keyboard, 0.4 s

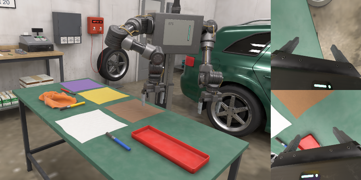R 123 449 1149, 0 100 0, 91 0 41, 110. L 464 493 1163, 0 100 0, 97 0 25, 110. Base. Camera 1389, 2 31 95, 100 -5 0

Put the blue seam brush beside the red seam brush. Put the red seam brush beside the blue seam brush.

R> a1 L> a1 B 0 0 -9.4
